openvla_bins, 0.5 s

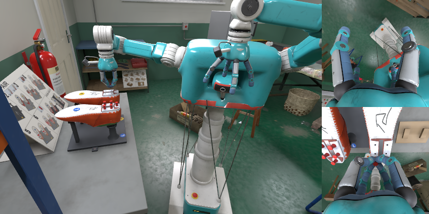R -234 -104 790, -3 86 50, 52 -42 74, 5, tips 0 -9 123, 9 0 123, 0 10 122, -9 0 122. L 223 -84 567, -2 86 51, -99 -10 12, 126, tips 0 73 123, 73 0 123, 0 -73 123, -73 0 123. Base. Camera 535, 2 -86 -51

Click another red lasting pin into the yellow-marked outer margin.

128 137 133 129 126 129 0 128 128 128 128 128 128 128 128 128 128 128 128 128 128 128 128 128 128 255 128 128 128 128 128 128 128 128 128 128 128 128 128 128 128
